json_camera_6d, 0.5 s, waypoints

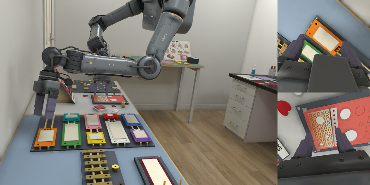R -220 1 1423, -10 96 27, 96 2 27, 56. L -346 78 885, -14 99 -5, -67 -6 74, 94. Base. Camera 1276, 10 -96 -27
{"right": {"position": [-0.220, 0.001, 1.423], "rotation": [-0.248, -0.289, 0.925, 0.964, 0.023, 0.265], "gripper": 0.056}, "left": {"position": [-0.346, 0.078, 0.885], "rotation": [-0.728, -0.139, -0.671, -0.671, -0.059, 0.740], "gripper": 0.094}, "base": [0.000, 0.000, 0.000]}

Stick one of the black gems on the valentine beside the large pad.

{"right": {"position": [-0.166, -0.038, 1.530], "rotation": [-0.247, -0.290, 0.925, 0.964, 0.023, 0.265], "gripper": 0.056}, "left": {"position": [-0.345, 0.078, 0.885], "rotation": [-0.728, -0.139, -0.671, -0.671, -0.059, 0.740], "gripper": 0.094}, "base": [0.000, 0.000, 0.000]}
